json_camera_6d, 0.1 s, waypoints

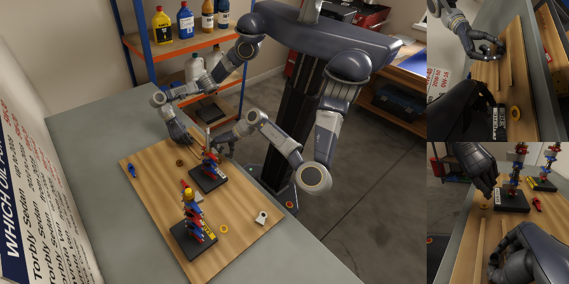R -111 -12 1093, 44 52 73, 30 69 -66, 10, tips 15 29 124, 15 66 125, 6 43 74, -10 40 66, -22 39 60. L 30 61 989, -17 90 39, 92 28 -26, 22, tips 16 -21 106, 17 -73 108, 7 -43 74, -10 -40 66, -21 -39 59. Base. Camera 808, 1 -70 -72
{"right": {"position": [-0.111, -0.012, 1.093], "rotation": [0.846, -0.513, -0.146, 0.302, 0.686, -0.662], "gripper": 0.010, "thumb": [0.015, 0.029, 0.124], "index": [0.015, 0.066, 0.125], "middle": [0.006, 0.043, 0.074], "ring": [-0.010, 0.040, 0.066], "little": [-0.022, 0.039, 0.060]}, "left": {"position": [0.030, 0.061, 0.989], "rotation": [0.345, -0.318, 0.883, 0.923, 0.284, -0.259], "gripper": 0.022, "thumb": [0.016, -0.021, 0.106], "index": [0.017, -0.073, 0.108], "middle": [0.007, -0.043, 0.074], "ring": [-0.010, -0.040, 0.066], "little": [-0.021, -0.039, 0.059]}, "base": [0.000, 0.000, 0.000]}

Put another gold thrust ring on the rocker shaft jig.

{"right": {"position": [-0.111, -0.012, 1.094], "rotation": [0.847, -0.510, -0.150, 0.295, 0.685, -0.666], "gripper": 0.005, "thumb": [0.015, 0.031, 0.124], "index": [0.015, 0.062, 0.125], "middle": [0.006, 0.044, 0.073], "ring": [-0.010, 0.041, 0.065], "little": [-0.021, 0.039, 0.060]}, "left": {"position": [0.031, 0.060, 0.989], "rotation": [0.345, -0.318, 0.883, 0.923, 0.284, -0.259], "gripper": 0.021, "thumb": [0.016, -0.021, 0.106], "index": [0.017, -0.073, 0.107], "middle": [0.007, -0.044, 0.074], "ring": [-0.010, -0.040, 0.067], "little": [-0.022, -0.039, 0.059]}, "base": [0.000, 0.000, 0.000]}
